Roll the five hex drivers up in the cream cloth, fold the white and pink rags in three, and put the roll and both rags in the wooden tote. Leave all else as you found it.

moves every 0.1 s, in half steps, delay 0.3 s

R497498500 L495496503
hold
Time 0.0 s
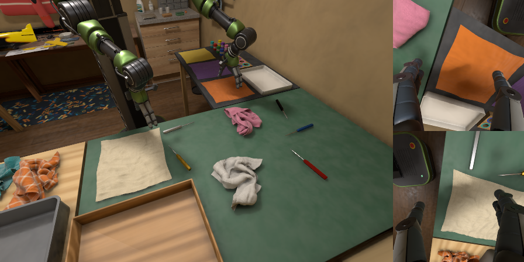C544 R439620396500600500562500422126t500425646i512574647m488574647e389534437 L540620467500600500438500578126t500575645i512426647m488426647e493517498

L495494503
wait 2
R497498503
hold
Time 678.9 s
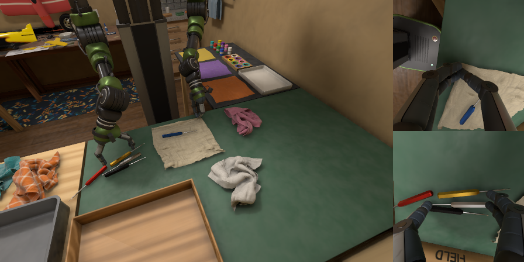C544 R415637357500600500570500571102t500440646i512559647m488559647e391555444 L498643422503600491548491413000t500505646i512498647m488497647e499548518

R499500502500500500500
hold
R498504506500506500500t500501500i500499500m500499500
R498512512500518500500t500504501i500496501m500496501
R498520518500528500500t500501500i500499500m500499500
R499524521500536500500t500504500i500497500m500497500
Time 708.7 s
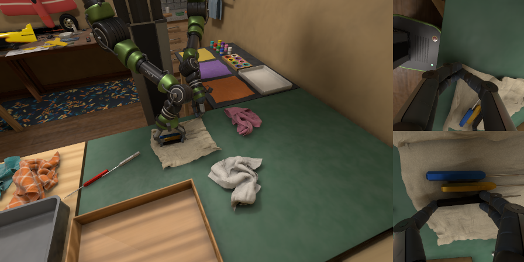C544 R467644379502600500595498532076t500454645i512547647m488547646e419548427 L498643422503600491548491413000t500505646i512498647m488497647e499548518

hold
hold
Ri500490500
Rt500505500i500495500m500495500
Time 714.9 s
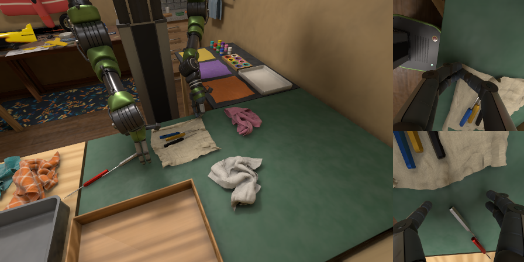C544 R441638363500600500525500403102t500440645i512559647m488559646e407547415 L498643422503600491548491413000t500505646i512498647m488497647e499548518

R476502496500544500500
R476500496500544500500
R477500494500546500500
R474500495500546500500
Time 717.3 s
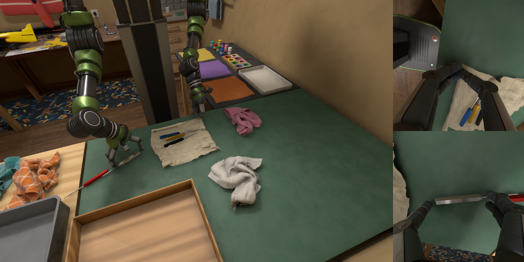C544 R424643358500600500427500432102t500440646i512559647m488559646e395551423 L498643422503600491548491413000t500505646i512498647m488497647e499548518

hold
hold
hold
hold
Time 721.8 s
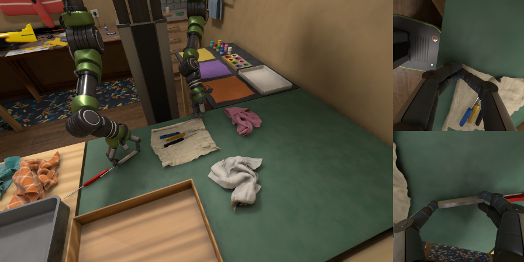C544 R424640358499600500427500432076t500453645i512548646m488545647e395552424 L498643422503600492548491413000t500505646i512498647m488497647e499548518

hold
hold
hold
R499498502
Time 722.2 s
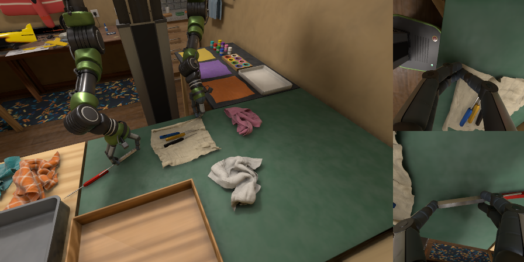C544 R424638358499600500427500432076t500453645i512548646m488545647e394552425 L498643422503600491548491413000t500505646i512498647m488497647e499548518

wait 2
Lt500476485i500519489m500520489
Lt500490493i500505495m500506495
Lt500508499i500489499m500490499
Lt500515500i500483500m500486500
Lt500517501i500483501m500484500
Lt500511501i500490501m500490501
Lt500503500
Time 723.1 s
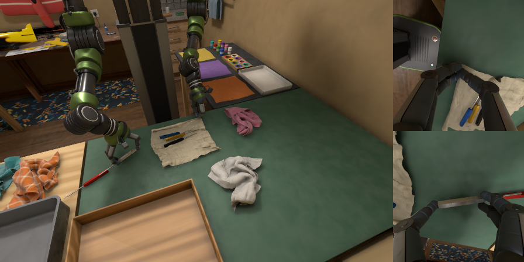C544 R425638358499600500427500432076t500453645i512548646m488545647e394552425 L498643422503600491548491413000t500506644i512497645m488495646e499548518

Lm500499500
Lt500499500
hold
hold
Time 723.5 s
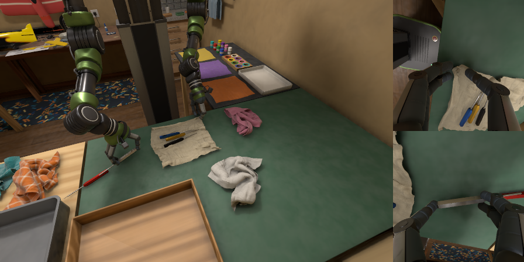C544 R425638358499600500427500432076t500453645i512548646m488545647e394552425 L498643422503600491548491413023t500521645i512481646m488481647e499548518

L500492500
L501486498502502501500
L502476494504504501500
L503470491506506502500
L507470479506506502500
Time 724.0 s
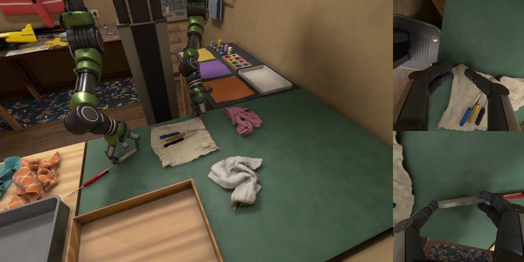C544 R425638358499600500427500432076t500453645i512548646m488545647e394552425 L498642422503600491548491413022t500520645i512481646m488481646e499548518

L513476462508504503500
L521486442508502503500
L527494425508500503500
L526502420506500502500
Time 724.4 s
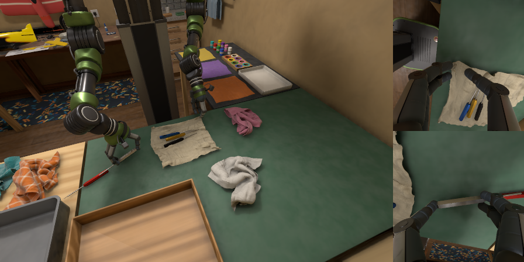C544 R425638358499600500427500432076t500453645i512548646m488545647e394552425 L499638420502600494545494411022t500520645i512481647m488481646e498548518

L524508426506500502500
L519512439
L515514452
L510512465
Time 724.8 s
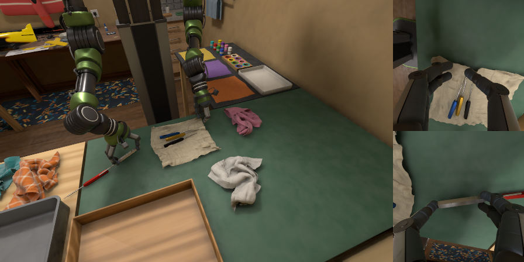C544 R425638358499600500427500432076t500453645i512548646m488545647e394552425 L503637408500600499545499411022t500520645i512481647m488481646e494551507

L507510475
L503506484
hold
hold
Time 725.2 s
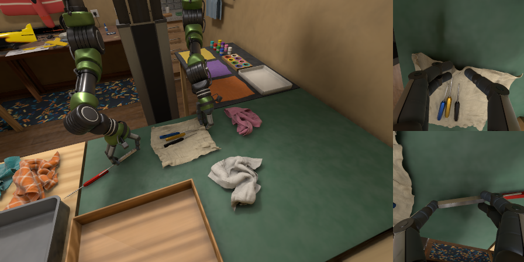C544 R424638358499600500427500432076t500453645i512548646m488545647e394552425 L505640400500600500545500411022t500520645i512481647m488481646e493553497

hold
hold
L497500501502500484500
L494502500502498469500
L491502497504498459500
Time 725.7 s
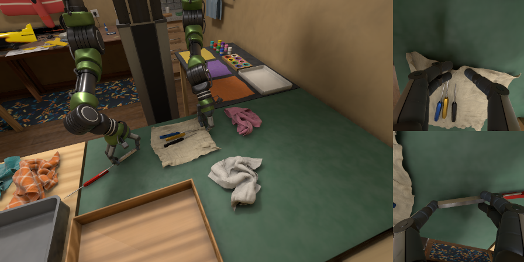C544 R424638358499600500427500432076t500453645i512548646m488545647e394552425 L506640398500600500545500411022t500520645i512481647m488481646e493554495

L489504494503498456500
L491508495501498468500
L491514497
L490512499
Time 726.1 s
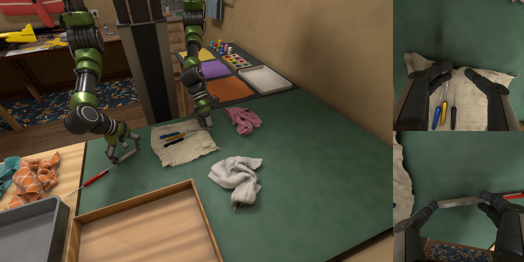C544 R425638358499600500427500432076t500453645i512548646m488545647e394552425 L505641398513599501545496411022t500520645i512481647m488481646e494554493

R501498503 L486508497
L485502495
L485500495500500500500
L483500494
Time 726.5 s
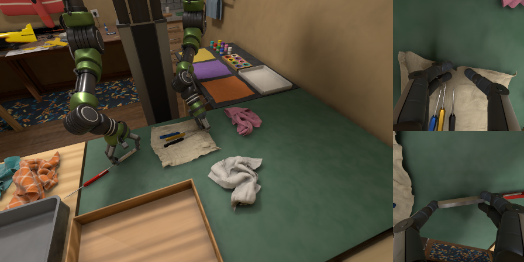C544 R424638358499600500427500432076t500453645i512548646m488545647e394552425 L504643397526597502545490411022t500520645i512481647m488481646e495554489

L483500494
L483500494
L483498494
L482498496
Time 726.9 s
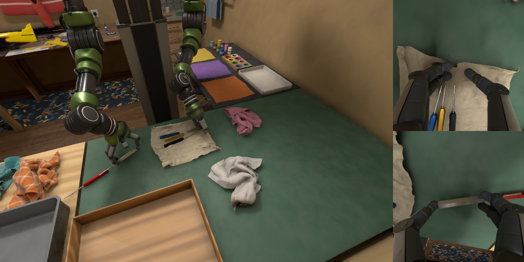C544 R425638358499600500427500432076t500453645i512548646m488545647e394552425 L502643396526596502545490411022t500520645i512481647m488481646e495554488

L484496497
L496486501
R499498502 L506474506
L518470527499498508500
